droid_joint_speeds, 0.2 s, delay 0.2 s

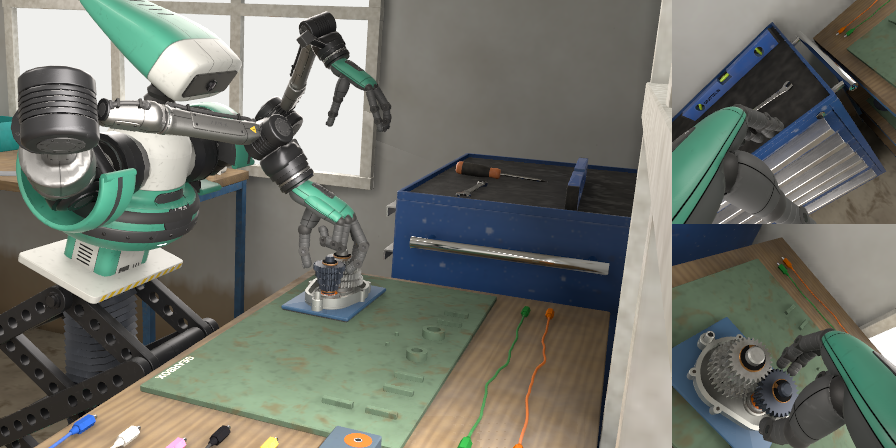R joints 147 48 -117 125 80 -61 65, 510 -91 84, 0 -2 -100, 97 26 -1, 56, tips 15 11 125, 24 82 125, 6 82 125, -10 39 63, -21 39 57. L joints 56 93 16 125 103 -102 37, 379 330 266, 0 0 -100, -100 0 0, 96, tips 15 12 123, 21 -106 124, 4 -106 125, -13 -107 122, -28 -104 102. Torso joints 119. Base. Camera 962 -1169 422, -37 90 -23, 92 39 5

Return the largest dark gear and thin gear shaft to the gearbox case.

[0.03, 0.03, 0.07, -0.05, 0.12, -0.04, -0.10, 0.42, 0.000, 0.000, 0.000, 0.000, 0.000, 0.000, 0.000, 0.000, 0.000, 0.000, 0.000, 0.006, 0.000, 0.000, 0.000, 0.00, 0.00, 0.00, 0.00, 0.00, 0.00, 0.00, 0.00, 0.000, 0.000, 0.000, 0.000, 0.000, 0.000, 0.000, 0.000, 0.000, 0.000, 0.000, 0.000, 0.000, 0.000, 0.000, 0.000, 0.000, 0.000, 0.00]
